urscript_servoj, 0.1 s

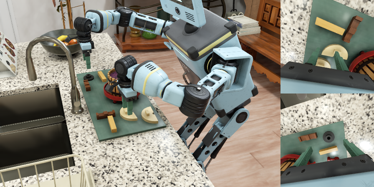R joints 135 31 -99 71 -76 95 -140, 612 -226 116, 0 1 -100, -1 -100 -1, 102. L joints 122 43 -81 100 -85 100 -117, 515 217 77, -1 -1 -100, 9 -100 1, 48. Torso joints 389. Base. Camera 801 1272 814, -27 -81 -52, -95 31 0
servoj([2.3627, 0.5420, -1.7196, 1.2335, -1.3295, 1.6552, -2.4504]) # right
rq_move(19) # right
servoj([2.1267, 0.7535, -1.4137, 1.7494, -1.4786, 1.7530, -2.0425]) # left
rq_move(144) # left
set_torso([0.389])
set_base([0.000, 0.000, 0.0000])

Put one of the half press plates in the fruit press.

servoj([2.1562, 0.6870, -1.3969, 1.7303, -1.4502, 1.7821, -1.9965]) # left
